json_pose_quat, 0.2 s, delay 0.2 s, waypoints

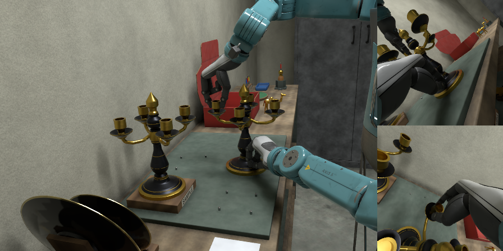R 516 -18 199, 0 0 -100, 94 -33 0, 9, tips 13 29 124, 17 63 126, 7 45 63. L 406 17 40, 41 -51 -76, -47 59 -65, 0, tips 12 -46 122, 19 -51 125, 3 -51 125. Camera 288 810 408, 34 -89 -30, -94 -33 -8
{"right": {"position": [0.516, -0.018, 0.199], "rotation": [0.000, -0.817, -0.577, -0.003], "gripper": 0.009, "thumb": [0.013, 0.029, 0.124], "index": [0.017, 0.063, 0.126], "middle": [0.007, 0.045, 0.063]}, "left": {"position": [0.406, 0.017, 0.040], "rotation": [0.118, -0.311, 0.884, -0.329], "gripper": 0.000, "thumb": [0.012, -0.046, 0.122], "index": [0.019, -0.051, 0.125], "middle": [0.003, -0.051, 0.125]}}

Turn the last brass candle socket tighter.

{"right": {"position": [0.516, -0.017, 0.199], "rotation": [0.000, -0.891, -0.454, -0.001], "gripper": 0.000, "thumb": [0.023, 0.059, 0.112], "index": [0.021, 0.031, 0.111]}, "left": {"position": [0.407, 0.018, 0.030], "rotation": [0.112, -0.312, 0.889, -0.317], "thumb": [0.016, -0.057, 0.117], "index": [0.019, -0.038, 0.120], "middle": [0.005, -0.045, 0.123]}}
